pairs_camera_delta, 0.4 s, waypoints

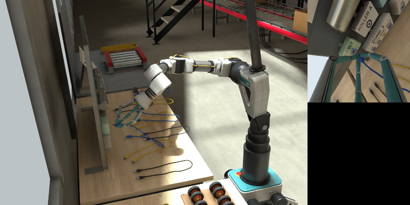R -175 104 1617, -73 67 13, 65 62 44, 9, tips 0 -7 198, 12 5 199, -11 4 199. Base. Camera 986, -7 -90 -43

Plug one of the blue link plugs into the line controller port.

position x=-3 y=-1 z=-2 rotation rx=-0.3 ry=-0.7 rz=+0.4 grip=-9 thumb thumb_x=+0 thumb_y=+5 thumb_z=-2 index index_x=-17 index_y=-5 index_z=-6 middle middle_x=+17 middle_y=-5 middle_z=-6 | base forward=-1 left=+0 turn_left=+0.0
